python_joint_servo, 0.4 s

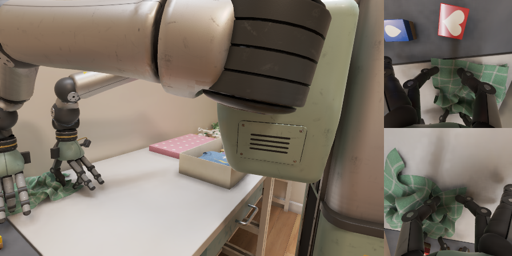R joints 100 -4 -129 57 -59 30 -30, 639 -9 19, 0 2 -100, -99 -12 0, 28, tips 0 -24 145, 23 102 129, 0 22 146, -23 103 129. L joints 98 5 -129 50 -64 31 -67, 680 138 20, -1 0 -100, 90 -44 -1, 35, tips 0 27 145, 23 -102 129, 0 -25 147, -23 -103 129. Torso joints 650. Base. Camera 64 481 352, 31 -93 -19, -95 -32 5
right.servo_j([1.754, -0.075, -2.248, 1.002, -1.028, 0.519, -0.529])
right.gripper.move(0.028)
right.move_thumb(0.000, -0.024, 0.145)
right.move_index(0.023, 0.102, 0.129)
right.move_middle(0.000, 0.022, 0.146)
right.move_ring(-0.023, 0.103, 0.129)
left.servo_j([1.716, 0.094, -2.255, 0.880, -1.118, 0.534, -1.171])
left.gripper.move(0.035)
left.move_thumb(0.000, 0.027, 0.145)
left.move_index(0.023, -0.102, 0.129)
left.move_middle(0.000, -0.025, 0.147)
left.move_ring(-0.023, -0.103, 0.129)
torso.move(0.650)
base.move(0.000, 0.000, 0.000)

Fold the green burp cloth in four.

right.servo_j([1.743, -0.081, -2.254, 0.988, -1.024, 0.520, -0.533])
right.move_index(0.023, 0.102, 0.130)
right.move_middle(0.000, 0.022, 0.147)
left.servo_j([1.701, 0.087, -2.262, 0.862, -1.110, 0.535, -1.174])
left.move_index(0.023, -0.102, 0.130)
left.move_middle(0.000, -0.026, 0.147)
